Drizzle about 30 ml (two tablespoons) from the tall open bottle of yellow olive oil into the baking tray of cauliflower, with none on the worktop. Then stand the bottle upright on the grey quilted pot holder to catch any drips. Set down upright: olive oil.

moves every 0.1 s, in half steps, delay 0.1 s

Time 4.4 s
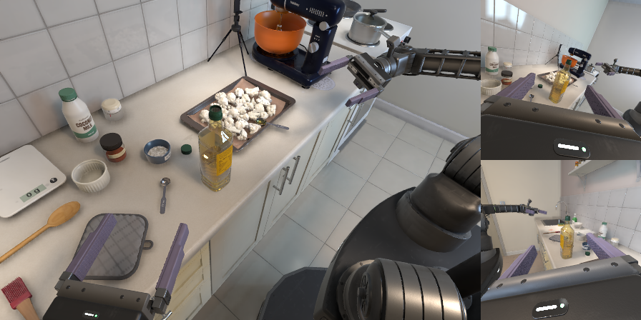C548 R568595409414507449449476582110e693574395 L470595303516507598598490484110e538590207

hold
R501496498501502498500
R499492497505506496500 L500498500
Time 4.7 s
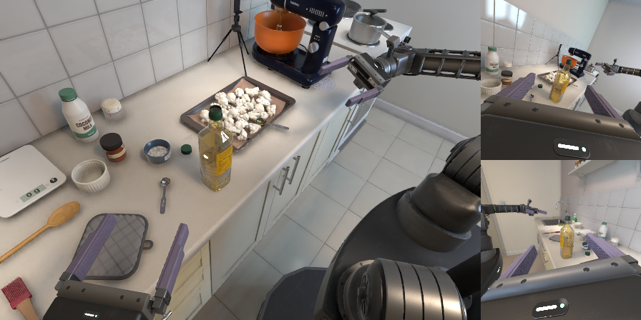C548 R568595409414507449449476583110e693574395 L470595303516507598598490484110e538590207

R496484495509510494500
R493476496512516489500
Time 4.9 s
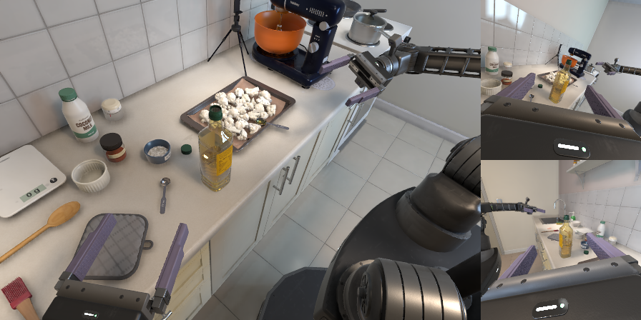C548 R567594408413510452451475583110e694572393 L470595303516507598598490484110e538590207

R487476494513520482500
R482478491516520479500
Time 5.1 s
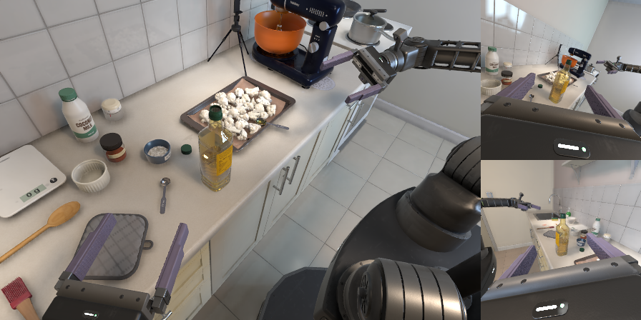C548 R566591408411517459455474585110e694566388 L470595303516507598598490484110e538590207

R476482489517520477500
R471488493517520477500
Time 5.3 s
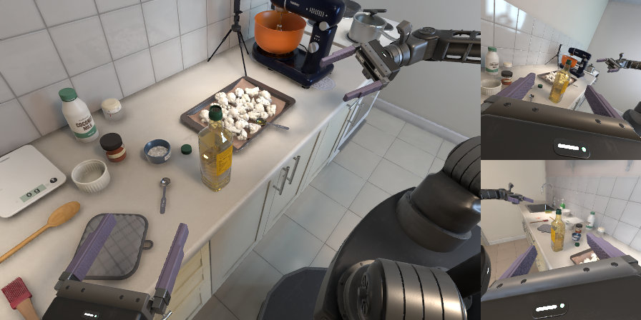C548 R565589407410525465458472587110e693559382 L470595303516507598598490484110e538590207

R465496492515518476500
R460504491514518474500 L502500501
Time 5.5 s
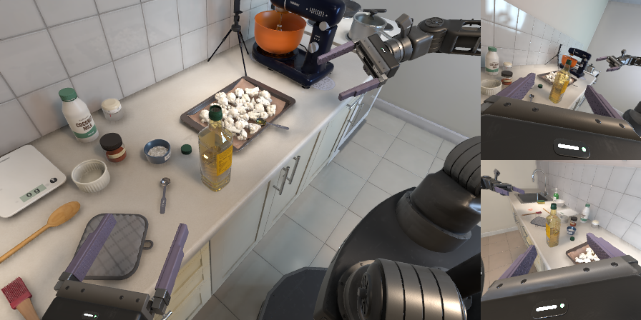C548 R560588406411538476463470588110e691551376 L470595303516507598598490484110e538590207

R453510492514518474500
R444516491513516473500
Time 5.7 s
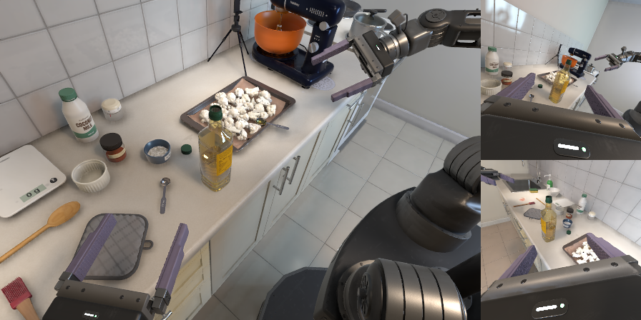C548 R555589405414548484466469589110e686545372 L470595303516507598598490484110e538590207

R435526490509512470500
R428534487508510469500
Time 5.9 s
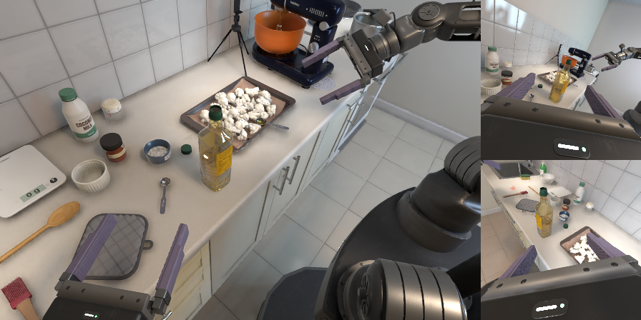C548 R549591404419558491468469589110e679538369 L470595303516507598598490485110e538590207

R421542486505508470500
R419548486501506472500
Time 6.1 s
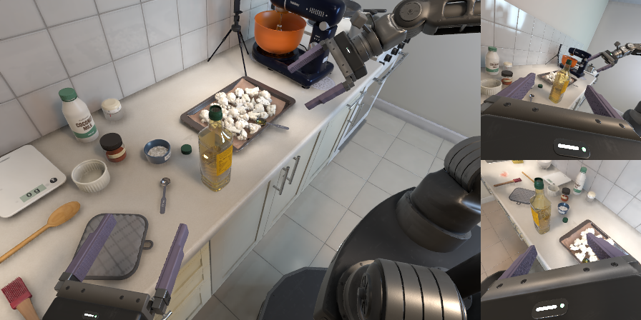C548 R540596402427568495467471590110e667532369 L470595303516507598598490485110e538590207

R419552486497502479500
R420554485492496483500
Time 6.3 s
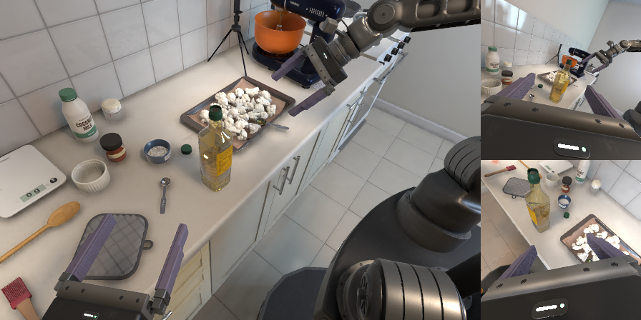C548 R530601400434575496466475590110e653528370 L469595303516507598598490485110e538590207

R423552484488490490500
R425550483481486497500
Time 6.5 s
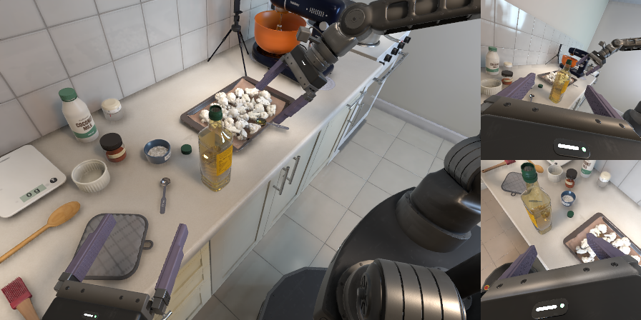C548 R521608398440579492462480590110e639527371 L469595303516507598598490485110e538590207

R438542482475482506500
R453530484475480513500
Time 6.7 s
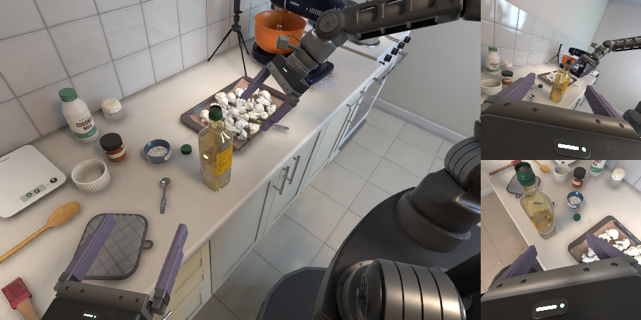C548 R513614396441579481456489589110e626528373 L469595303516507598598490485110e538590207

R470516488477480518500
R481506488475480520500
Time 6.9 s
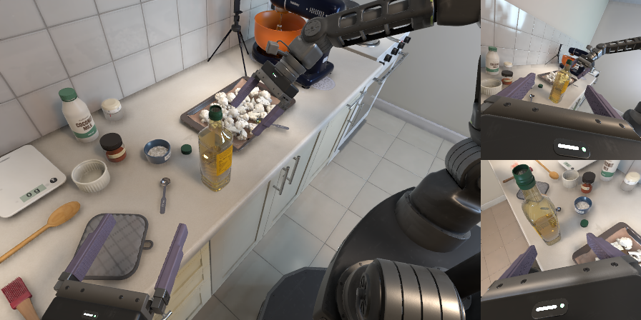C548 R509616395440575472451493587110e619532378 L469595303516507598598490485110e538590207

R489498488476482523500
R495496490478482524486
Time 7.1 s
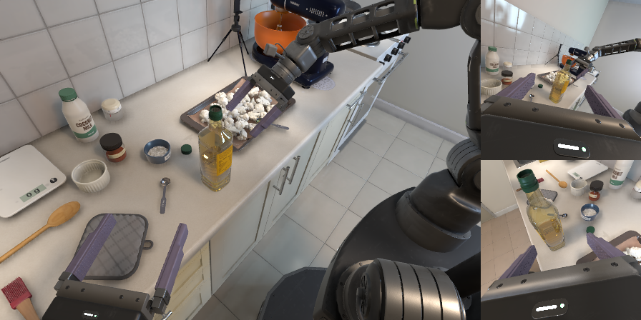C548 R506618393437566458444499583110e616535383 L469595303516507598598490485110e538590207

R501492491478482524500
R505490492478484524500
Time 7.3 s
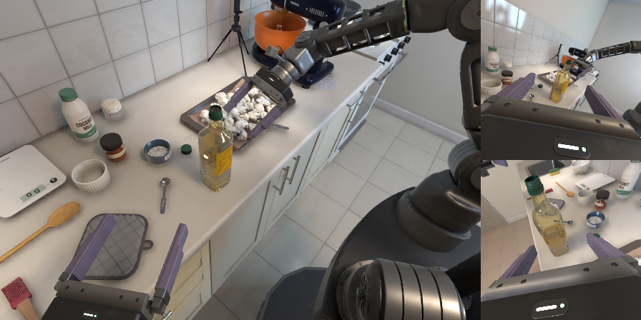C548 R505617392435556449438500579110e614539387 L469595303516507598598490485110e538590207

R507488493482486522500
R508488495484488518500
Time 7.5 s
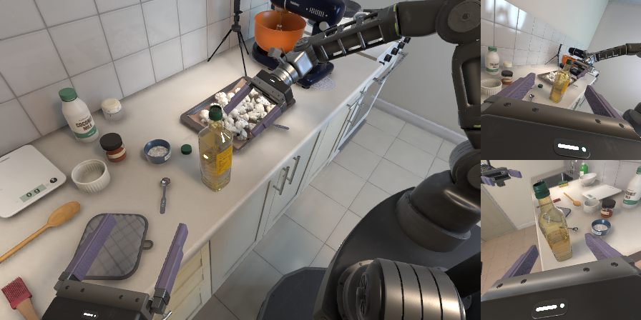C548 R505616391434546441434501575099e613542392 L469595303516507598598490484110e538590207

R508490495488490516500
R507494497492494509500
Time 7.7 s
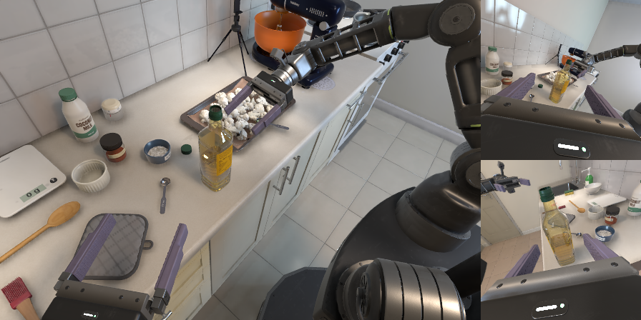C548 R506615390434538436431500572096e612545395 L469595303516507598598490484110e538590207

R506496499495496504500
hold
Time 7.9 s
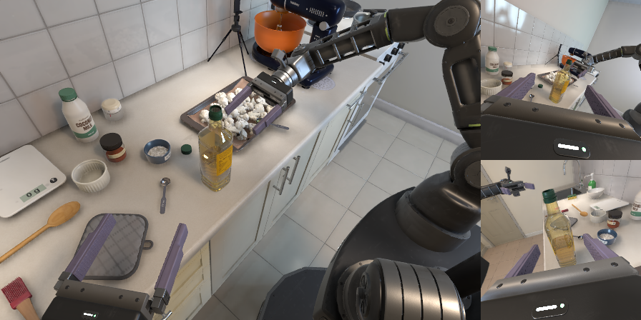C548 R506615390434535434429500571096e612546396 L469595303516507598598490484110e538590207

hold
hold
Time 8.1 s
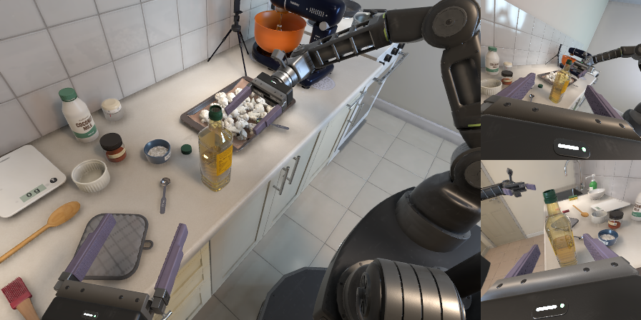C548 R506615390434534433429500570096e612547397 L469595303516507598598490484110e538590207

hold
R504498500
R507498500
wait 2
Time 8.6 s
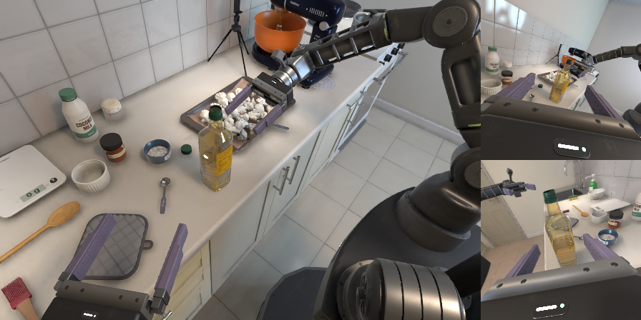C548 R506615390434534433429500570096e612547397 L469595303516507598598490484110e538590207

R503498499
R497500493
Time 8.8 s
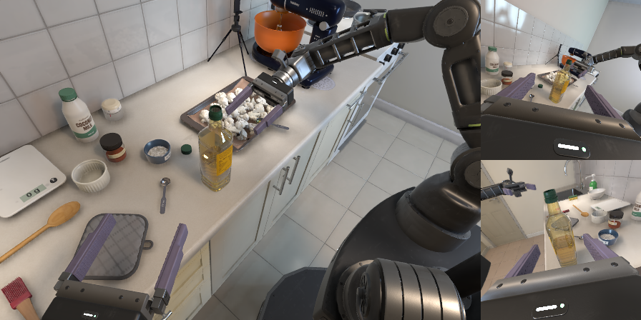C548 R507615390434534433429500570096e612547397 L469595303516507598598490484110e538590207

R490504486
R478510474
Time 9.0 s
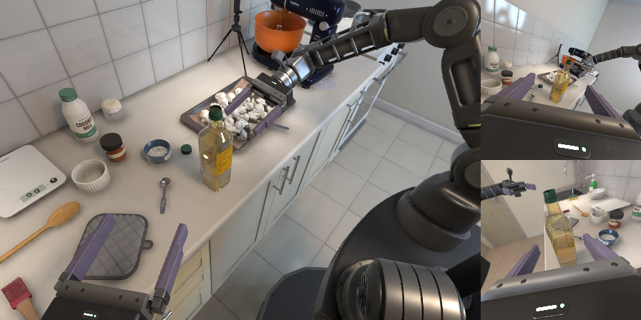C548 R506615389434534433429500570096e612547397 L469595303516507598598490484110e538590207

R466516464501500503500e472508492
R460520458
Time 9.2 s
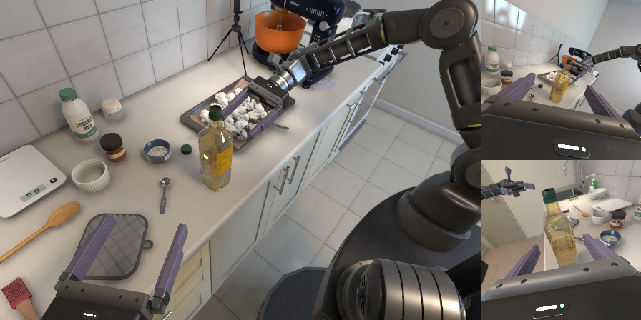C548 R502617386434534433429500570096e610548396 L469595303516507598598490484110e538590207

R459520457
R461520457
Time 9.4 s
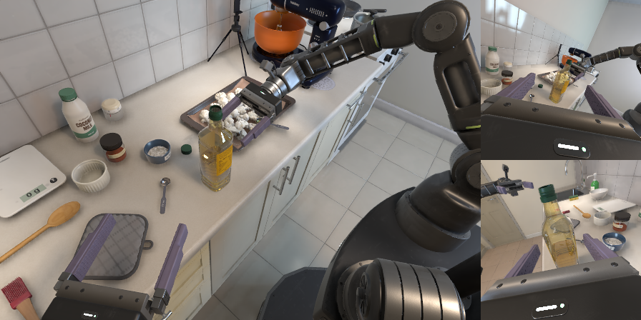C548 R497619381434534433429500570096e606549395 L469595303516507598598490485110e538590207

R465520459500502500494
R469516466
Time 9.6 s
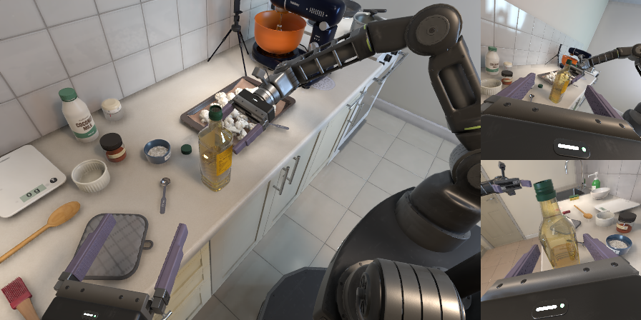C548 R494621377434534433428500570096e603551395 L469595303516507598598490484110e538590207

R477512473
R486506481
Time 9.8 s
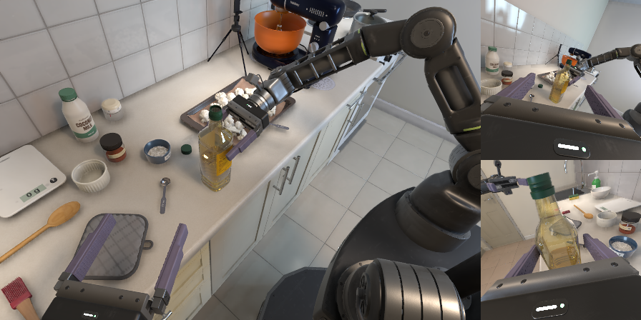C548 R489624373434534433429500570096e600552394 L469595303516507598598490485110e538590207

R493504489
R498500496500500500494
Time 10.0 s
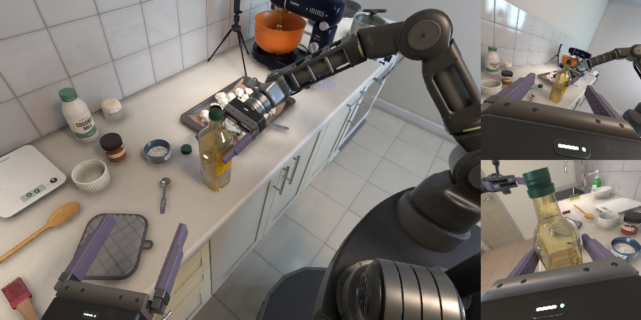C548 R487625371434534433429500570090e599553394 L469595303516507598598490484110e538590207

hold
R504498500500500500494
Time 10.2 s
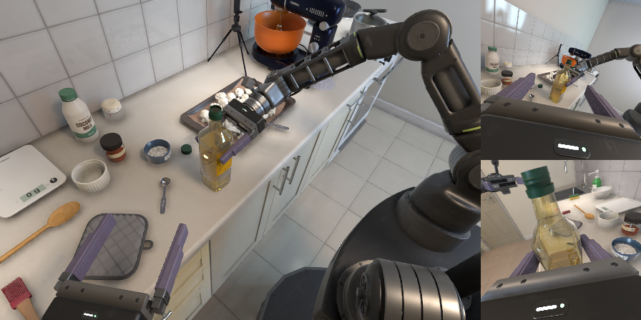C548 R487625371434534433429500570084e598553394 L469595303516507598598490484110e538590207

hold
R504498500500500500494
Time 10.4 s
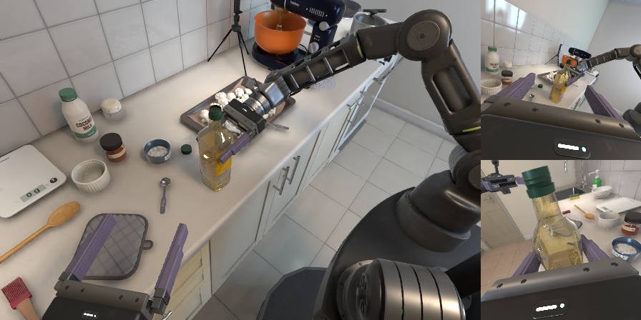C548 R487625371434534433429500570078e598553394 L469595303516507598598490484110e538590207

hold
R502498501500500500494
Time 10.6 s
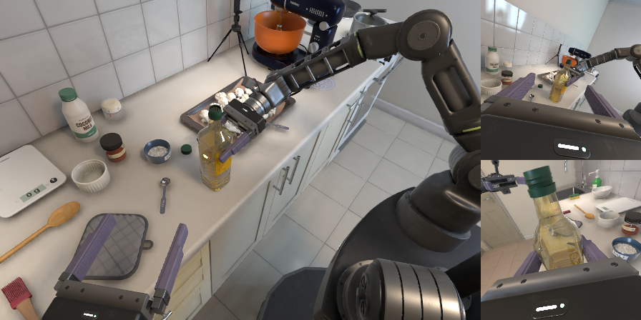C548 R487625371434534433429500570074e598553394 L469595303516507598598490484110e538590207

hold
R502500501502500501494
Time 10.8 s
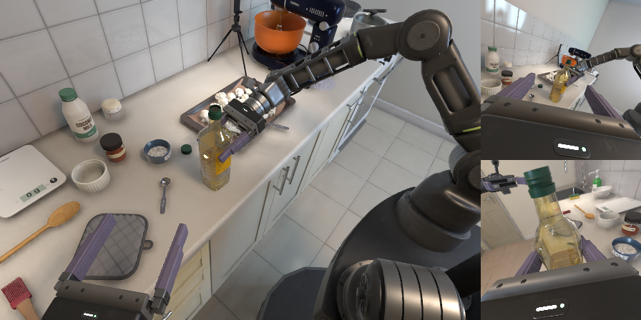C548 R487625371434534433429500570071e598553394 L469595303516507598598490484110e538590207

hold
R504500500500500500494
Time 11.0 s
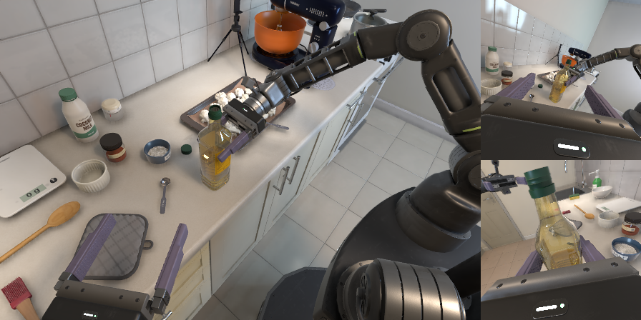C548 R487625371434534433429500570068e598553394 L469595303516507598598490484110e538590207

hold
R504498500
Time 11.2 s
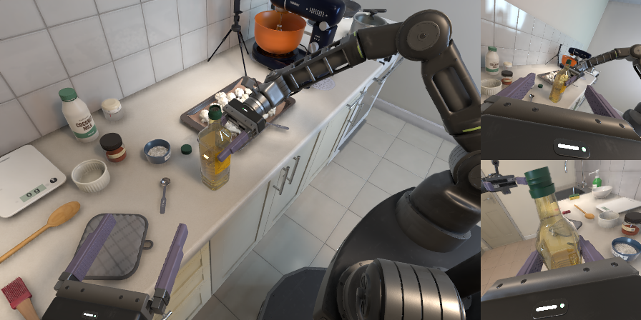C548 R487624371434534433429500570067e598553394 L469595303516507598598490484110e538590207

R504488500
R506474502500502500494
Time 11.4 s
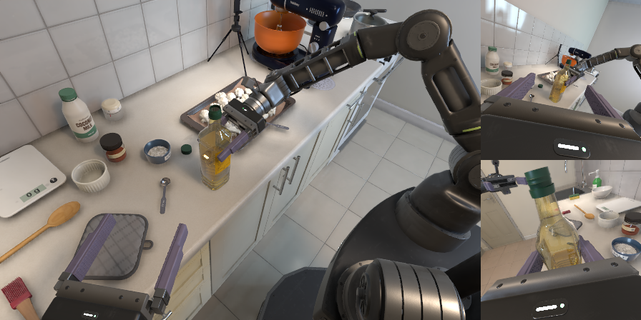C548 R487624371434534433429500570067e598553394 L469595303516507598598490484110e538590207

R508452505495510497500
R517442511491518492504
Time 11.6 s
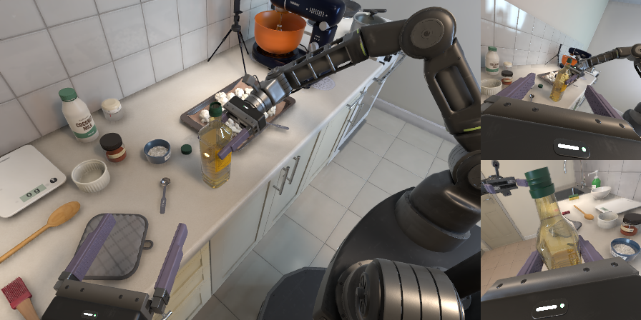C548 R488621371433535434430501572066e599552393 L469595303516507598598490484110e538590207

R523450517488522490500
R525466521483526489500
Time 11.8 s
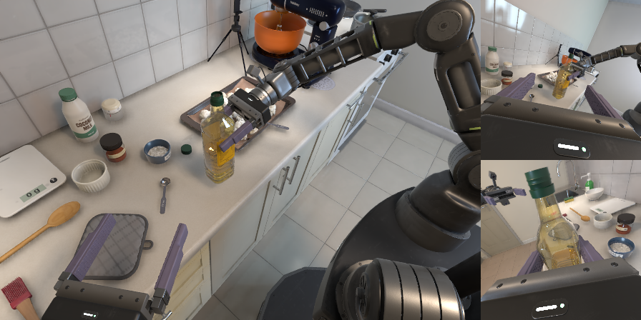C548 R490615373429535438436507577065e604547391 L469595303516507598598490484110e538590207

R526480523481528488500
R527488524481526485500
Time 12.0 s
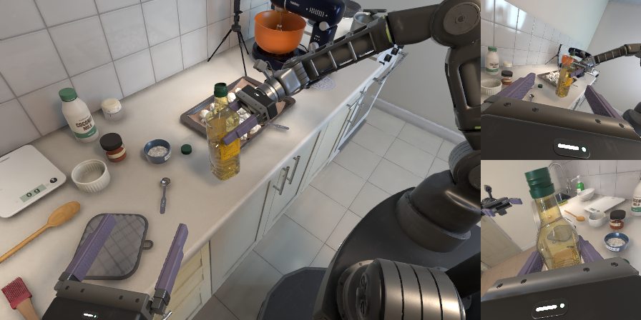C548 R491613374426534442443513581065e609543390 L469595303516507598598490484110e538590207

R528494527481526485500
R528498527480526487500
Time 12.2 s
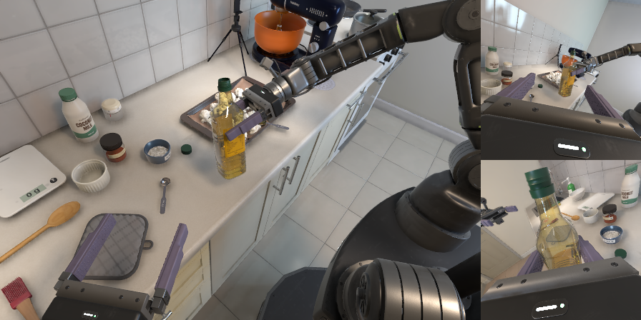C548 R495612378421534449455524586065e613540389 L469595303516507598598490484110e538590207

R528500527479526489500
R530502528477524488500
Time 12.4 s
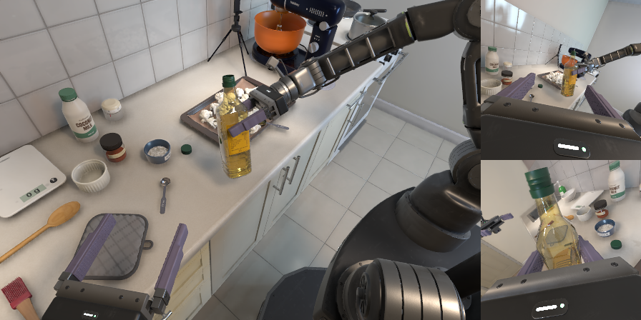C548 R497612380418534454463531588065e617538389 L469595303516507598598490484110e538590207

R530504531477524488500
R531506534476524489500
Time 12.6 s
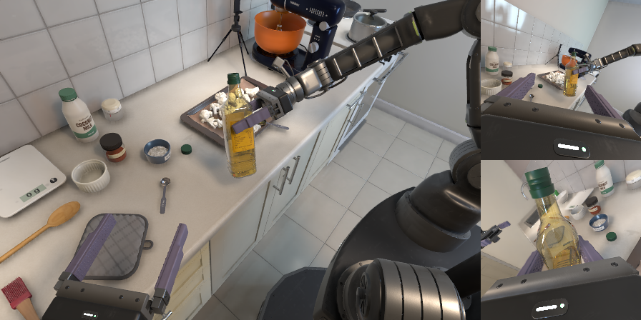C548 R500613384415535460476542587065e620537388 L469595303516507598598490484110e538590207

R532508535474524488500
R533508538474522488500
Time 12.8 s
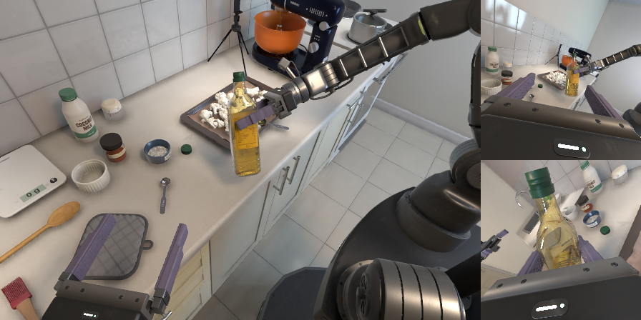C548 R504614388413534465486551585065e623536388 L469595303516507598598490484110e538590207

R533510542473522490500
R535512546472522492500
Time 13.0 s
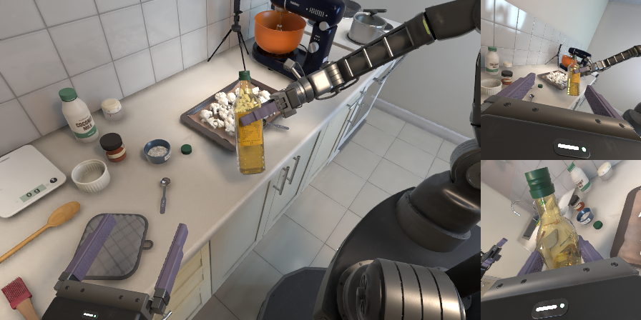C548 R506615391412535468493557582065e625536388 L469595303516507598598490484110e538590207

R538514548472520492500
R540516553472520492500
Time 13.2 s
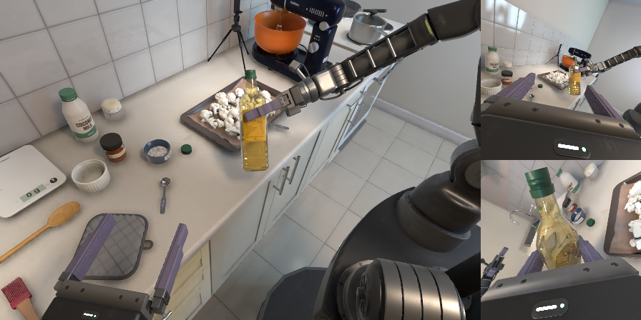C548 R511617398410535473504568574065e627536388 L469595303516507598598490484110e538590207

R542518560470520491500
R545520567469518492500
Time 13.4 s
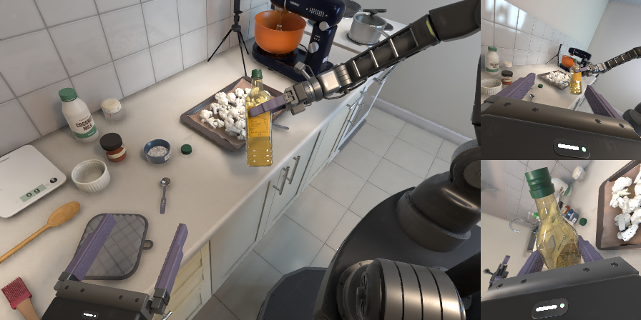C548 R515619404410535476512575565065e628536389 L469595303516507598598490484110e538590207

R548522573468518494500
R551526577468520494500
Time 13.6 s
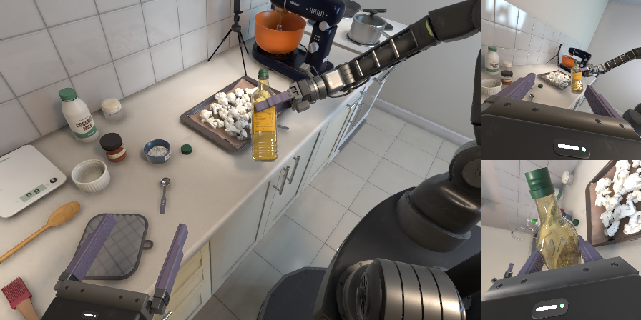C548 R520622412409535478518581555065e629537391 L469595303516507598598490484110e538590207

R548530573471518493500
R544532568472518496500
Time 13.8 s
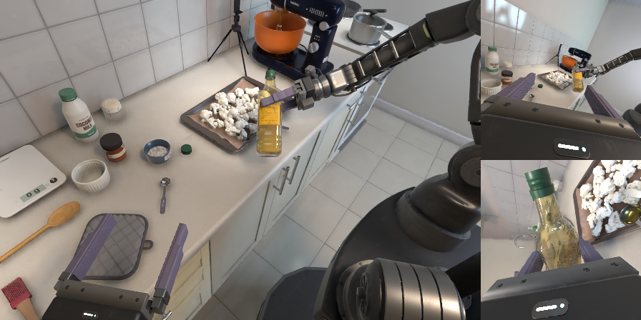C548 R525625420408535481524587544065e630539394 L469595303516507598598490484110e538590207

R537532557473516497500e488524526
R532530544475512498500
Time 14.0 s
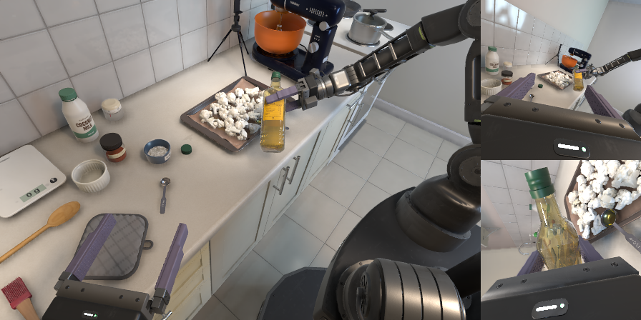C548 R529628426408534482527590535065e630542397 L469595303516507598598490484110e538590207

R523526531478510500500
R520522525479508503500
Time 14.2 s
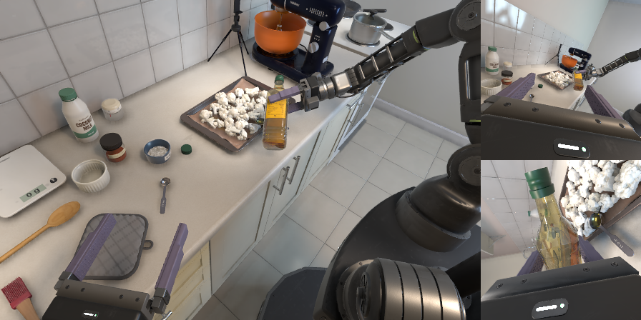C548 R533633432407533484529593523065e628544400 L469595303516507598598490484110e538590207

R515518514482506503500
R509514508485504502500
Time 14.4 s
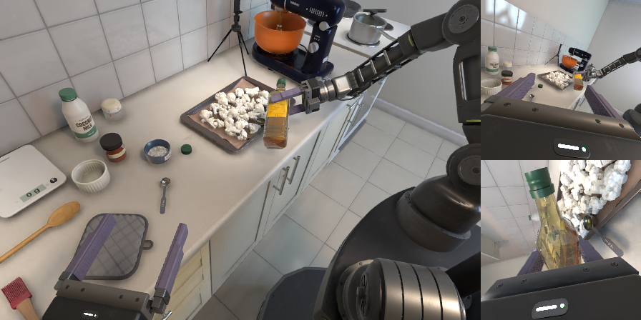C548 R534635434406531484528594518065e628547402 L469595303516507598598490484110e538590207

R505510503485502502500
R504508500487502501500
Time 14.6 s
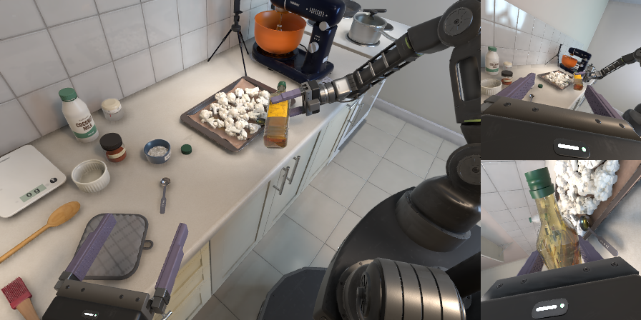C548 R535637435406530483528595511065e627549404 L469595303516507598598490484110e538590207

R504504500492500502500
R503500499494500501500
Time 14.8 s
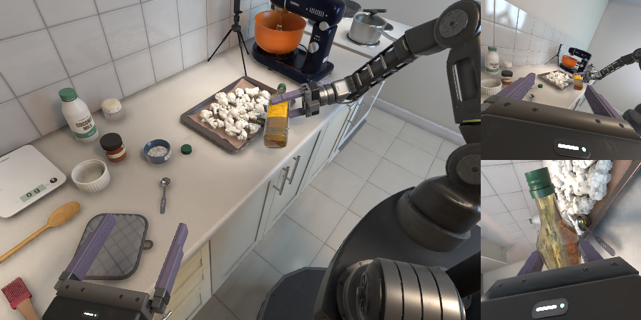C548 R535639435406529483528596507065e627550405 L469595303516507598598490484110e538590207

R501500498496500502500
hold
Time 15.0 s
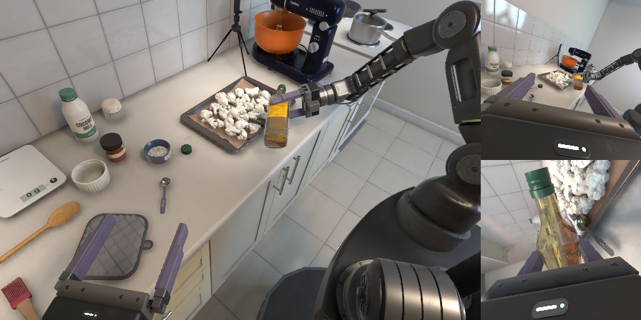C548 R535639435406528483528596506065e627551406 L469595303516507598598490484110e538590207

R503496499
hold
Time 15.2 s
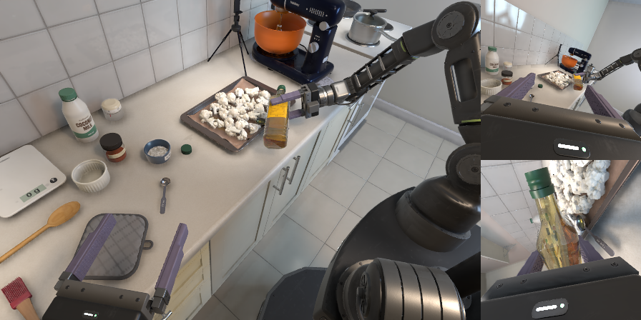C548 R535639435405527482527596505065e626552406 L469595303516507598598490484110e538590207

hold
hold
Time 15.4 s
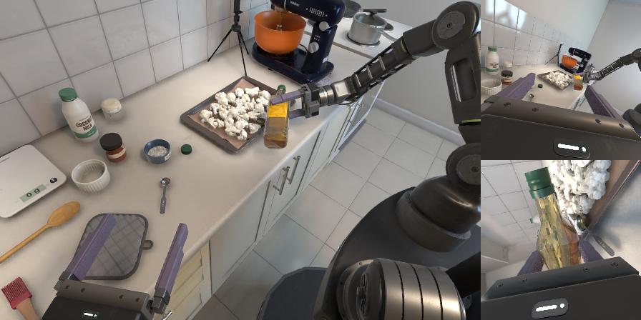C548 R535639435406528482527596505065e626551406 L469595303516507598598490484110e538590207

hold
hold
